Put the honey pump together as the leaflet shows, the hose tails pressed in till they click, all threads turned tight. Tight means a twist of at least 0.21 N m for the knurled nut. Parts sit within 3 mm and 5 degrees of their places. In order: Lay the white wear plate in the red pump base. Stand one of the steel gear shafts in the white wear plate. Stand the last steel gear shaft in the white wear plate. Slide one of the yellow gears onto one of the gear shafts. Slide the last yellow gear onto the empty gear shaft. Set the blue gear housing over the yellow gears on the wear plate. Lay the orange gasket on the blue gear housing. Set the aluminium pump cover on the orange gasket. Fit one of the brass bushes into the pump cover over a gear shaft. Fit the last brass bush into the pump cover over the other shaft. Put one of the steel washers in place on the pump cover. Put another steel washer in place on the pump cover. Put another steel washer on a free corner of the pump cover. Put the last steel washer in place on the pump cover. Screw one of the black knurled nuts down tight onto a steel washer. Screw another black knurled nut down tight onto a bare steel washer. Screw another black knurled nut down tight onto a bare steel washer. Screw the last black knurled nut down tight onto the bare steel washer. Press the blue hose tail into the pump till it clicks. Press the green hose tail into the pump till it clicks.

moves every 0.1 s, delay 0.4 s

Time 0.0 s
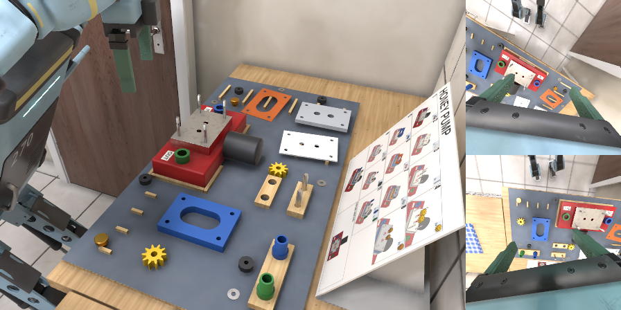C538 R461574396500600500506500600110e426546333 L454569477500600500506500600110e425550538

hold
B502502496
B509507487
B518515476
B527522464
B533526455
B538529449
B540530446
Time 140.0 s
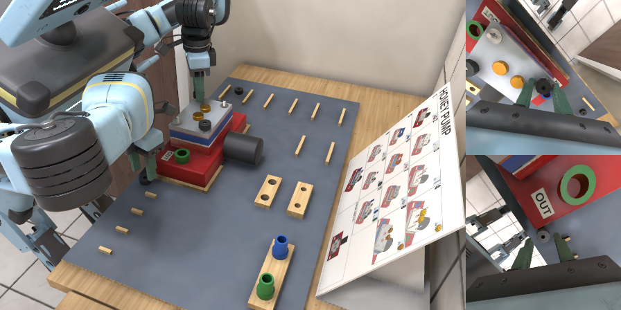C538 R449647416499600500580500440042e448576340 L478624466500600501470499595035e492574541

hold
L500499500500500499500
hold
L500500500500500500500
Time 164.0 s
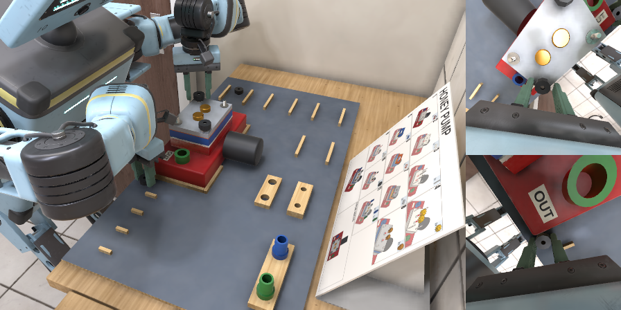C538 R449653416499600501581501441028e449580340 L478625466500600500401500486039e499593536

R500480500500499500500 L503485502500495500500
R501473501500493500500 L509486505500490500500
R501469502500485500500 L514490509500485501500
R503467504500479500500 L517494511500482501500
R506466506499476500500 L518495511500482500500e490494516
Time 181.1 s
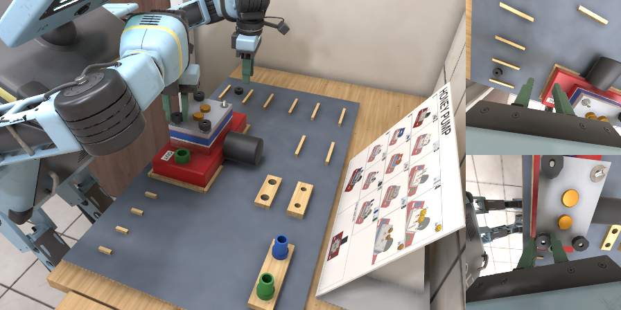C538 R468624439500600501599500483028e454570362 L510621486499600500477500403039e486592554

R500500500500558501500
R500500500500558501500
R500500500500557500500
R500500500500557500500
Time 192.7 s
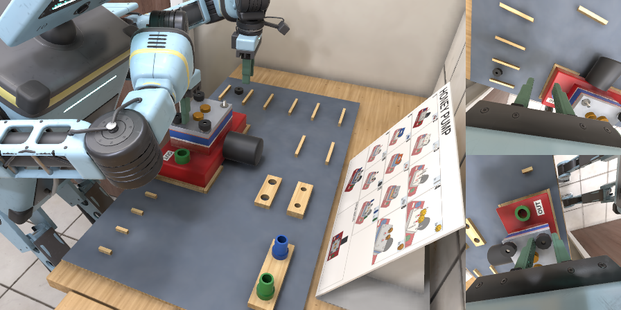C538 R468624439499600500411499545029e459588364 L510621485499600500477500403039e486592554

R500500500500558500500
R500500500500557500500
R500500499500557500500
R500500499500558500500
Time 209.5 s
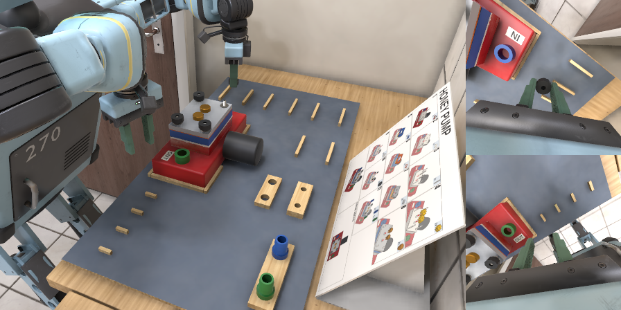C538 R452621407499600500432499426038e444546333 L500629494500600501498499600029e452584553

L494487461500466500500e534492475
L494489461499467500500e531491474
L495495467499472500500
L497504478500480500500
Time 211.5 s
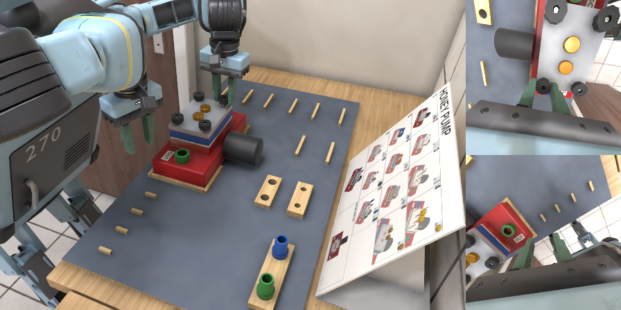C538 R452621407499600500432499426038e444546333 L495623459500600500411500546029e482583534

L500502500501535500500
L500502500500550500500
L500502500500557500500
L500501500500558500500e500500500
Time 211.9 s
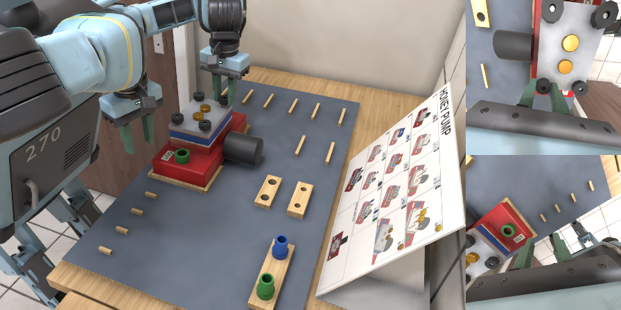C538 R452621407499600500432500426038e444546333 L495623459500600500415500553029e482583534

L500501500500558500500
L500501500500558500500
L500501500500558500500
L500501501500558500500e500500499
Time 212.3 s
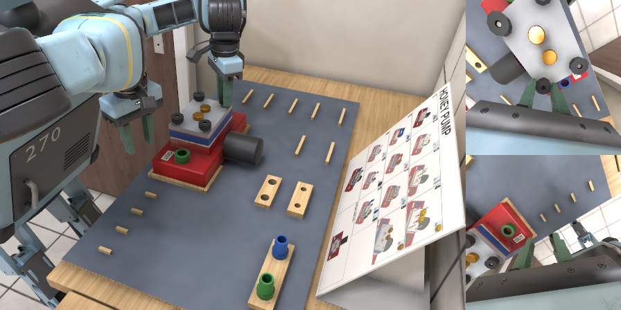C538 R452621407499600500432499426038e444546333 L495623459500600500472500596029e482584533

L500501501500558500500
L500501501500558500500
L500501501500558500500
L500501501500557500500e500500499
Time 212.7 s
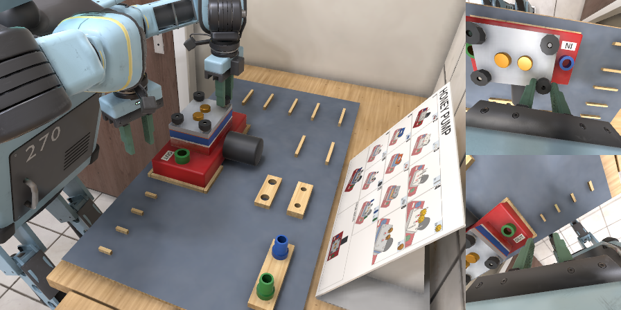C538 R452621407499600500432499426038e444546333 L495623459500600500556500583029e482584533

L500501501500558500500
L500501501500558500500
L500501501500558500500
L500501501500558500500e500500499
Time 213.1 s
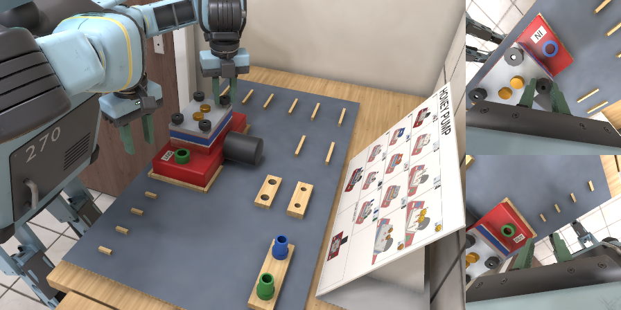C538 R452621407499600500432500426038e444546333 L495623459500600500599500511029e483585533

L500501501500557500500
L500501501500557500500
L500501501500558500500
L500501500500558500500e500499500
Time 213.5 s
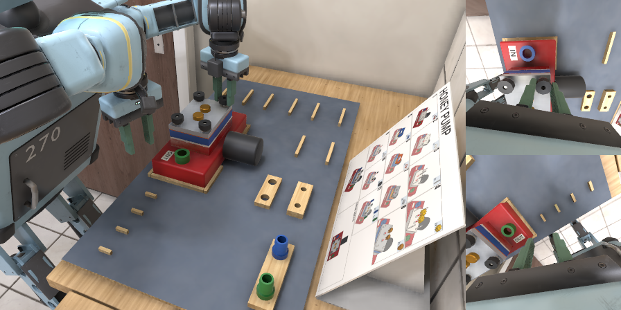C538 R452621407499600500432500426038e444546333 L495624459500600500572500431029e483586533

L500500500500557500500
L500500500500557500500
L500500500500558500500
L500500500500554500500
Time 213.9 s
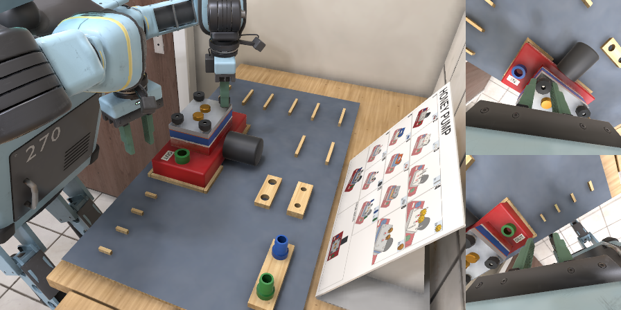C538 R452621407499600500432500426038e444546333 L495624459500600500494500400029e483586533

L500500500500534500500
hold
hold
L500500500500500500500
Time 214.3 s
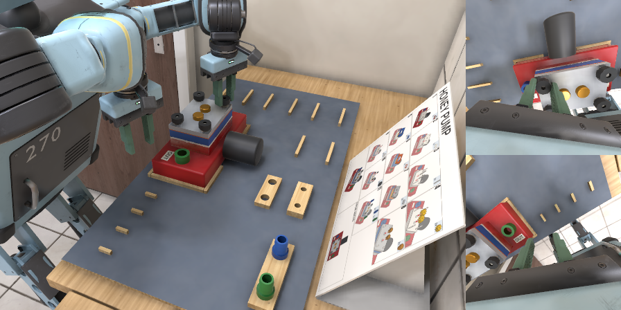C538 R452621407499600500432499426038e444546333 L495624459500600500421500439029e483587533

hold
L500500500500499500510
L500500500500492500506
L500500500500481500500e499496501
L500500500500466500500
L500500500500453500500
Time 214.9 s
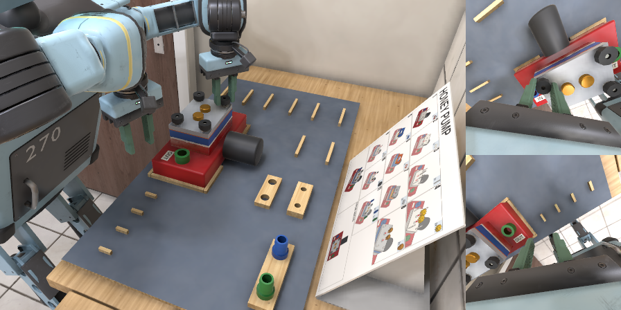C538 R452621407499600500432499426038e444546333 L495624459500600500410500456029e483587533

L500501500500447500500
L500500500500445500500
L500500500500445500500e500496499
L500500500500445500500
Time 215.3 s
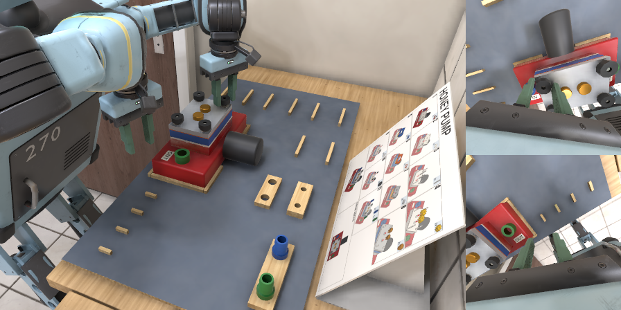C538 R452621407499600500432500426038e444546333 L495623459500600500427500432035e483586533

L500500500500445500500
L500500500500446500500
L500500500500446500500
L500500500500445500500e500497499
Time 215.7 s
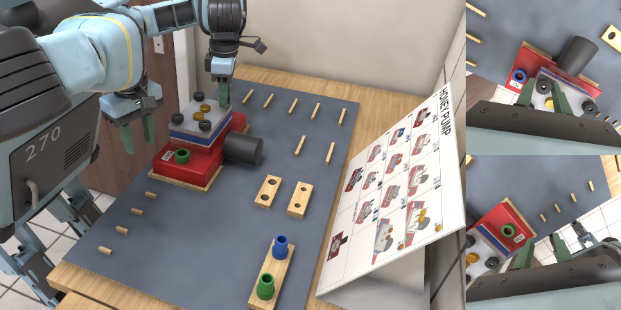C538 R452621407499600500432499426038e444546333 L495624459500600500499500400035e483586533

L500500500500445500500
L500500500500445500500
L500500500500445500500
L500500500500446500500e500497499
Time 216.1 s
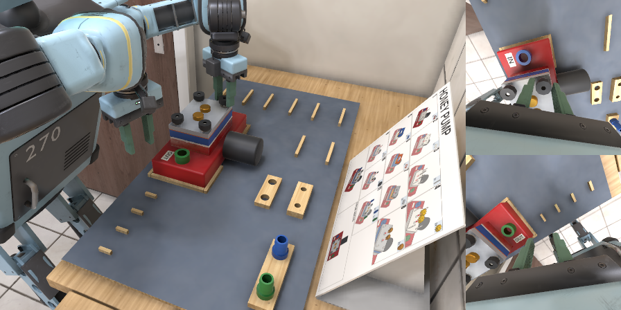C538 R452621407499600500432499426038e444546333 L495624459500600500573500432035e483586533

L500500500500446500500
L500500500500445500500
L500500500500445500500
L500500500500445500500e499497502
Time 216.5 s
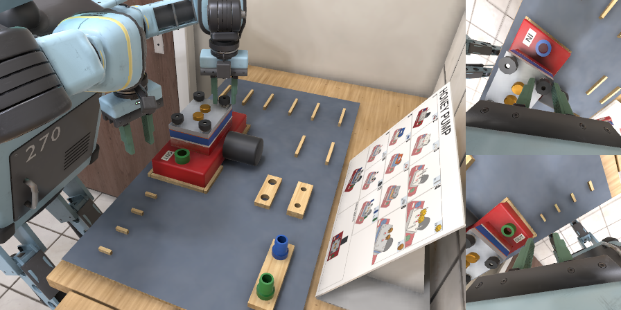C538 R452621407499600500432499426038e444546333 L495624459500600500600500508035e482585533

L500500500500445500500
L500500500500445500500
L500500500500446500500
L500500500500446500500
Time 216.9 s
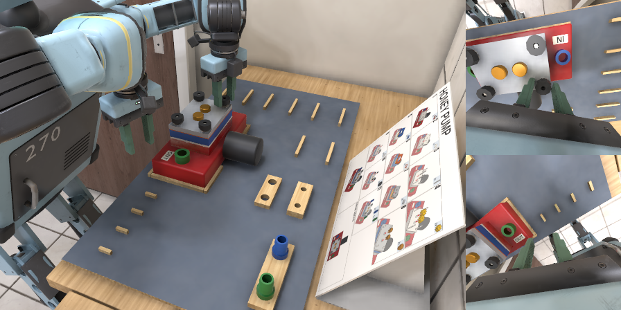C538 R452621407499600500432499426038e444546333 L495624459500600500562500579035e482585533

L500500500500445500500e499496501
L500500500500445500500
L500500500500445499500
L500500500500449500500
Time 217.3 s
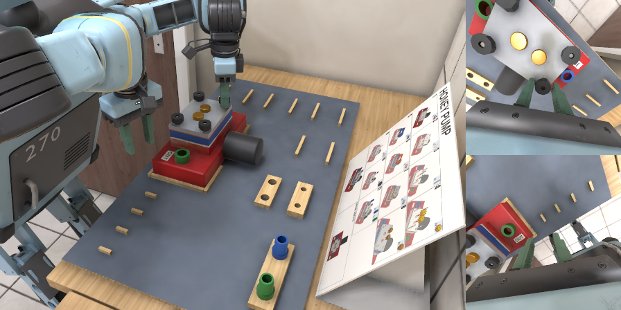C538 R452621407499600500432499426038e444546333 L495624459500600501484499599035e482584533

L500500500500468500500
hold
hold
hold
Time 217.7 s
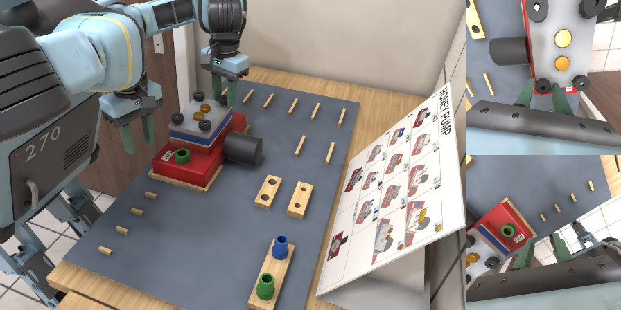C538 R452621407499600500432499426038e444546333 L495624459500600500416500555035e482583533

L500500500500509500487
L500500500500519500500
L500500500500534500500
L500499500500548500500e499497502
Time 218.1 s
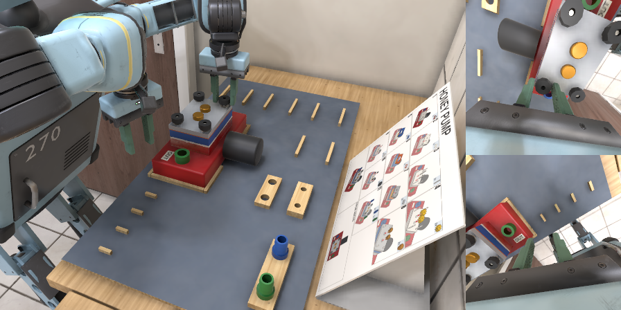C538 R452621407499600500432499426038e444546333 L495624459500600500404499529035e482583533

L500500500500554500500
L500500500500554500492
L499500500500555500500
L499500500500555500500
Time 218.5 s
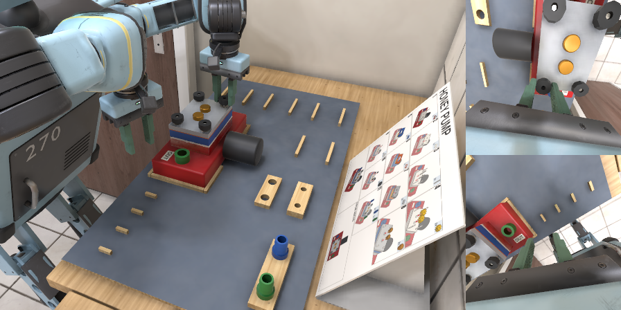C538 R452621407499600500432499426038e444546333 L495624459500600500417500556029e482584533

L499500500500555501500
L499500500500555501500
L499500501500555500500e499499501
L499500501500555500500
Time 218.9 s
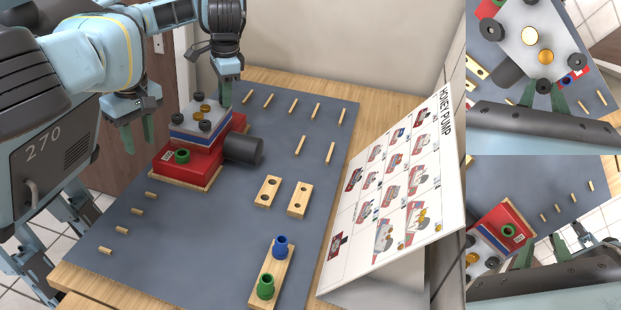C538 R452621407499600500432499426038e444546333 L495624459500600500484500599029e482584533

L500500501501555501500
L500500501501555500500
L500500501500555500500
L500500501500554500500e499499501
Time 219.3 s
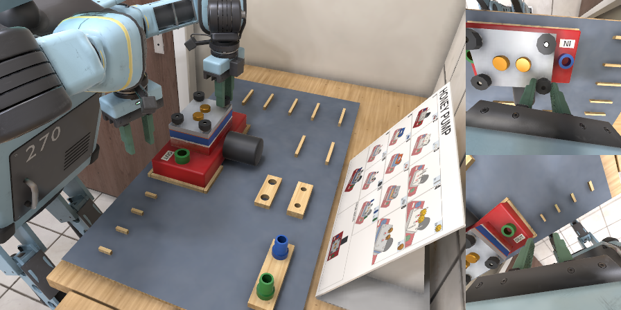C538 R452621407499600500432499426038e444546333 L495624459500600500562500579029e482584533

L500500501500555500500
L500500501500555500500
L500500501500554500500
L500500501501555500500
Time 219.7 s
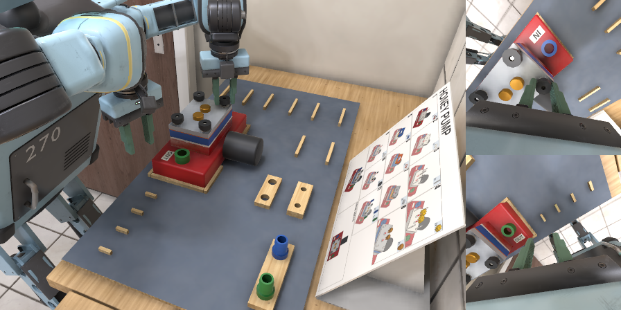C538 R452621407499600500432500426038e444546333 L495624459500600500600500508029e482585533

L500500501500555500500e500500499
L500500501500555500500
L501500501500555500500
L501500501500555500500e500499499
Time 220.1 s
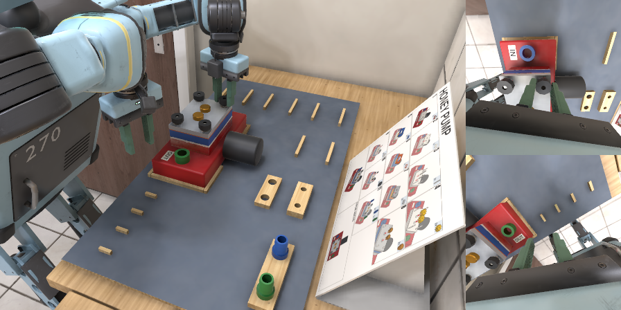C538 R452621407499600500432500426038e444546333 L495624459500600500573500432029e483586533

L501500500500554500500
L501500500500555500500
L501500500500555500500
L500499500500551500500
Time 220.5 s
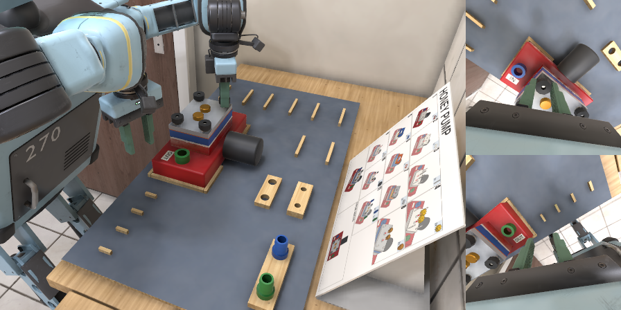C538 R452621407499600500432500426038e444546333 L494624459500600500499500400029e483586533

L500499500500532500500
L500499500500511500500
hold
hold
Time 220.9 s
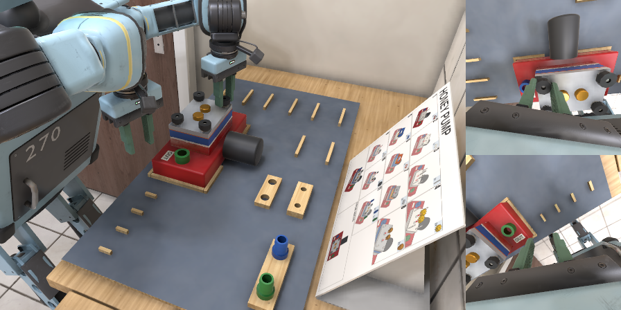C538 R452621407499600500432499426038e444546333 L495624459499600500426500433029e483587533

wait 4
L500498500500492500510
L500498500500481500506e499495502
L500499500500466500500
L500500500500453500500
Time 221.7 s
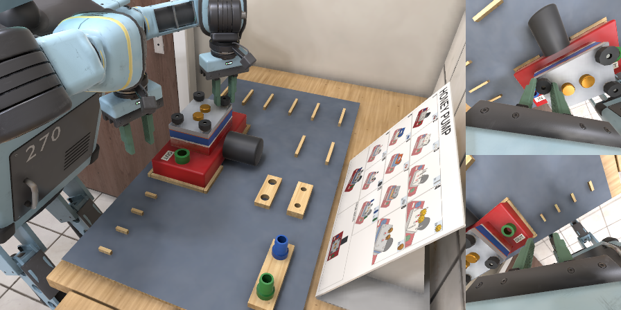C538 R452621407499600500432499426038e444546333 L495624459500600500410500456029e483587533

L500500500500447500500
L500500500500445500500
L500500500500445500500
L500500500500445500500e499496501
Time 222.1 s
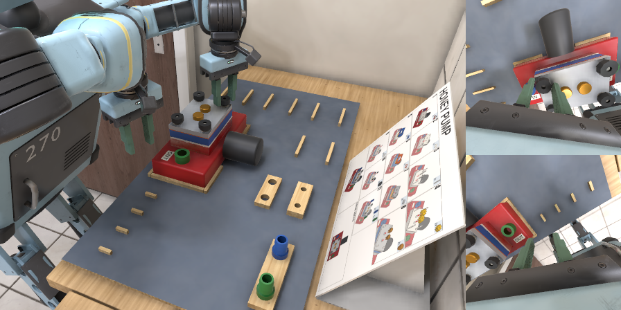C538 R452621407499600500432499426038e444546333 L495624459500600500426500432035e483586533

L500501500500445500500
L500500500500446500500
L500501500501445500500
L500500500501445500500
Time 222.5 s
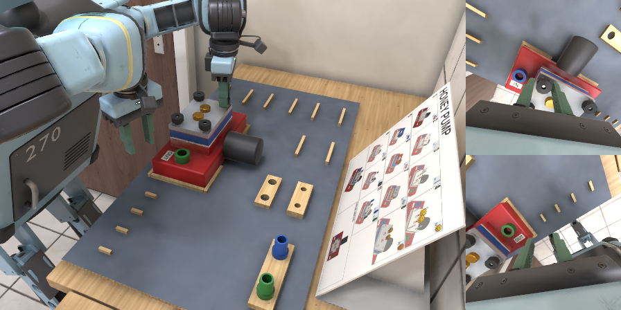C538 R452621407499600500432499426038e444546333 L495623459500600500499500400035e483586533

L500500500500445500500e500496499
L500500500499446500500
L500500500500446500500
L500500500500445500500
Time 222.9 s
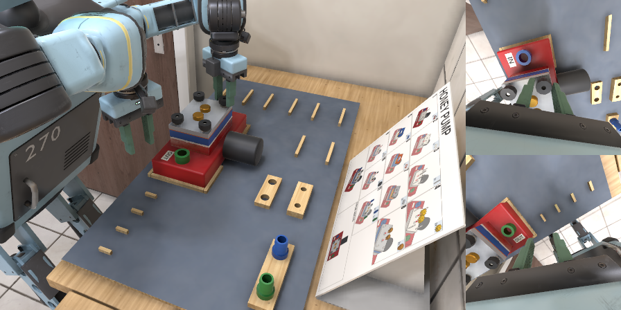C538 R452621407499600500432499426038e444546333 L495624459500600500573500432035e482586533

L500500500500445500500
L500500500500445500500e499495501
L500499500500445500500
L500499500500446500500
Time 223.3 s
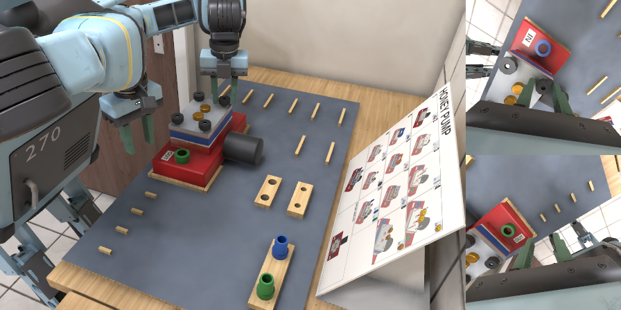C538 R452621407499600500432499426038e444546333 L495624459500600500600500507035e482585533

L500501500500445500500
L500501500500445500500
L500500500500446500500
L500499500500446500500
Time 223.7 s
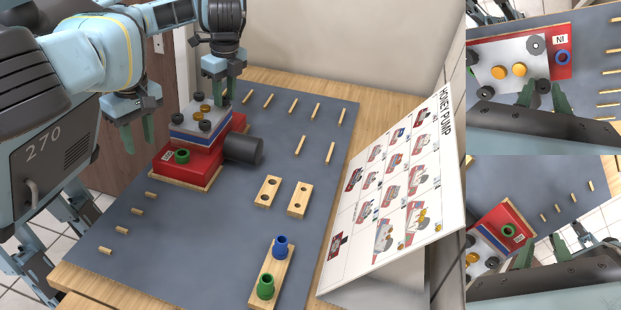C538 R452621407499600500432499426038e444546333 L495624459500600500562500579035e482583533

L500500499500445500500e500496500
L500500499500445500500
L500500500500445499500
L500500501500449499500
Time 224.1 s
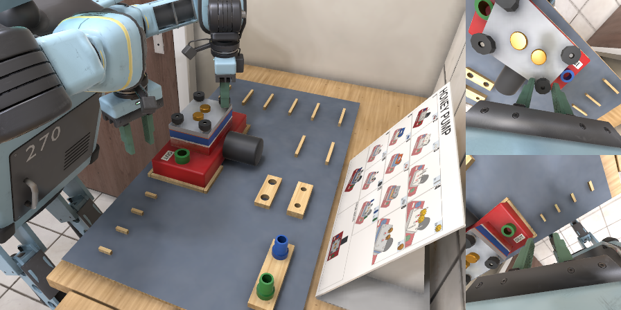C538 R452621407499600500432499426038e444546333 L495624459500600501484499599035e482584533

L500500501500468500500
L500500500
hold
hold
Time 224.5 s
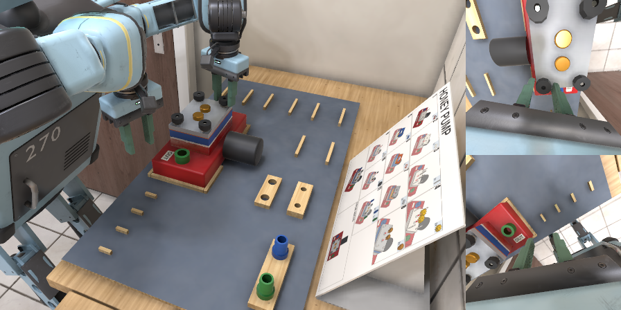C538 R452621407499600500432499426038e444546333 L495624459500600500417500555035e482583533

hold
hold
hold
L500501500
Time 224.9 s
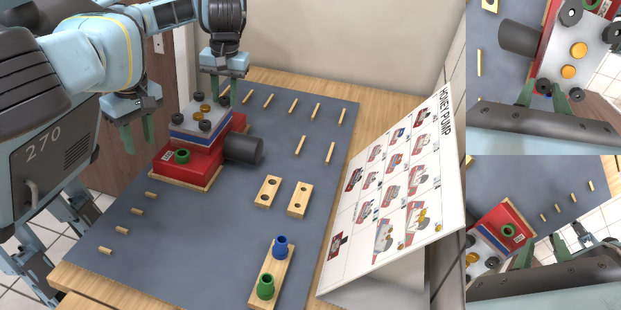C538 R452621407499600500432499426038e444546333 L495624459500600500405500530035e482583533

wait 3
L500500500500508500487
L500500500500519500500
L500500500500534500500
L500500500500547500500e499498502
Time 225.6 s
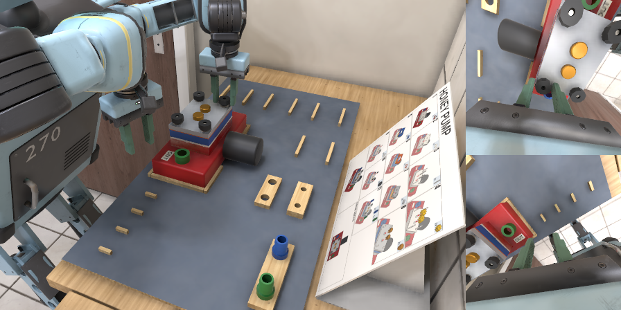C538 R452621407499600500432499426038e444546333 L495624459500600500405500530035e482583533

L500500500500553500500
L500500500500555500492
L500500500500555500500
L499500500500555500500
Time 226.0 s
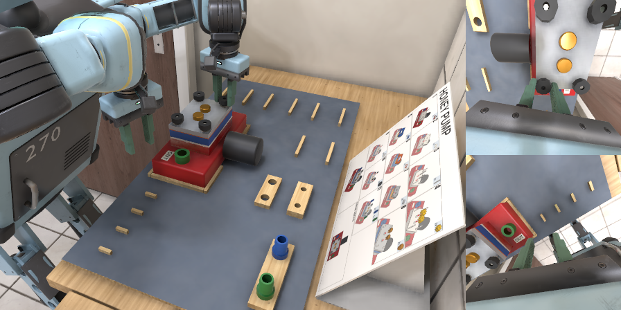C538 R452621407499600500432499426038e444546333 L495624459500600500423500563029e482584533

L499500500500555500500
L500500500500555500500e499499502
L500500501500555500500
L500500501500555500500
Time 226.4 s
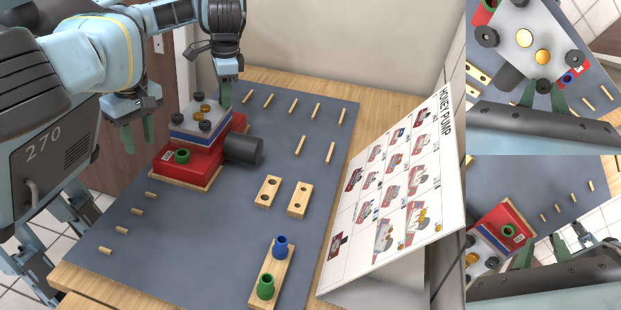C538 R452621407499600500432499426038e444546333 L495624459500600500494500600028e482584533

L500500501500555500500
L500500501500554500500
L500500501501555500500e500499501
L500500501501555500500
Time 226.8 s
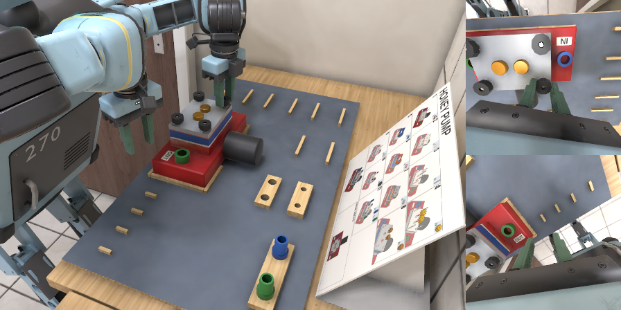C538 R452621407499600500432500426038e444546333 L495624459500600500570500572028e482584533

L500500501501555500500
L500500501501555500500
L500500501501554500500
L500500501501554500500e500498501
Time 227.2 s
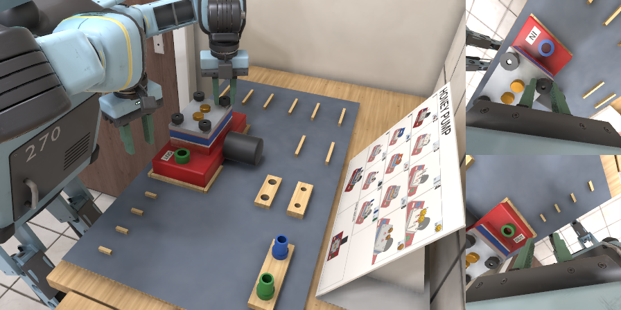C538 R452621407499600500432500426038e444546333 L495624459500600500600500498028e482585533

L500500501500555500500
L500500501500555500500
L500500501501555500500
L500500500500555500500
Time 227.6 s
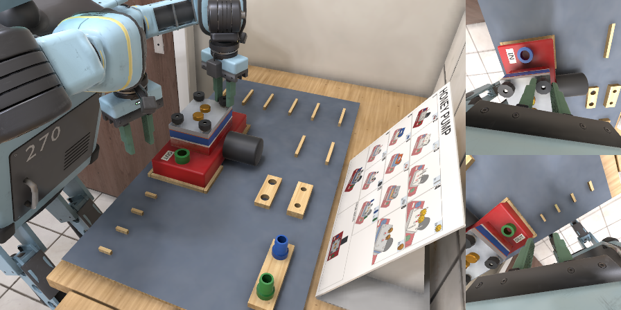C538 R452621407499600500432499426038e444546333 L495624459500600500566500425028e482586533

L500500500500555500500
L500500500500555500500
L500500500500555500500e500499500
L500500500500551500500
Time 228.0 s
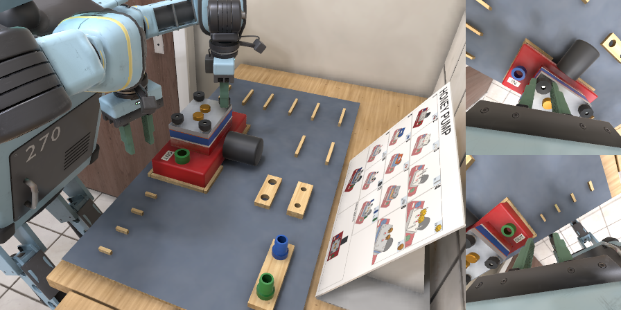C538 R452621407499600500432499426038e444546333 L495624459500600500489500401028e482586533

L500500500500532500500
hold
hold
hold
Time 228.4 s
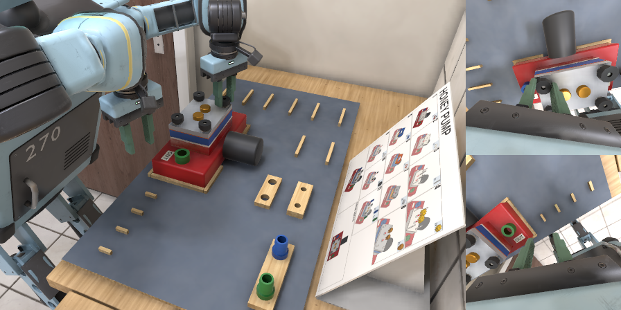C538 R452621407499600500432499426038e444546333 L495624459499600500420500440028e483587533

L500500500500492500510
L500500500500481500506
L500500500500465500500
L500500500500452500500
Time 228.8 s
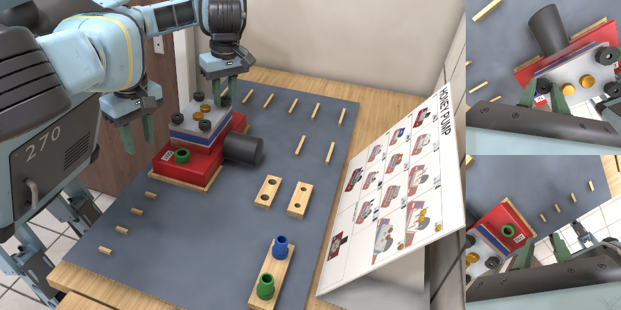C538 R452621407499600500432499426038e444546333 L495624459499600500410500456028e483587533

L500500500500447500500e499495501
L500500500500446500500
L500499500500445500500
L500500500500445500500
